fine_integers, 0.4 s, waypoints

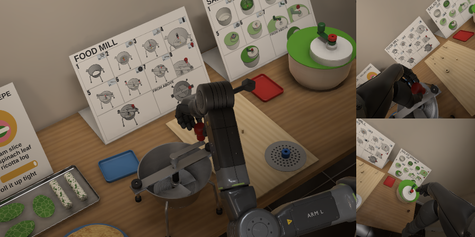R 436 -10 442, 0 0 -100, 100 0 0, 96, tips 15 -12 123, 21 106 124, 4 106 125, -13 107 122, -28 104 102. L 418 507 268, 1 -1 -100, -100 -6 -1, 26, tips 15 -27 124, 21 -67 126, 3 -68 125, -12 -62 121, -28 -63 109. Base. Camera -566 945 1350, 67 -26 -70, -41 -91 -6
43604,-981,44237,22203,22216,-39,9600,1496,-1197,12309,2111,10565,12424,395,10618,12530,-1254,10668,12163,-2815,10436,10223,41826,50678,26798,22847,-21501,268,2572,1478,-2656,12441,2105,-6686,12551,342,-6769,12519,-1215,-6168,12143,-2754,-6334,10903,0,0,0

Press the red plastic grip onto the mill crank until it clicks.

43608,-983,44236,22198,22212,-29,9600,1493,-1193,12310,2112,10562,12425,393,10616,12531,-1256,10666,12164,-2816,10434,10224,41822,50633,26494,22847,-21504,285,1113,1591,-3991,12125,2049,-5813,12334,411,-6331,12422,-1218,-6208,12146,-2747,-6377,10905,-12,0,1
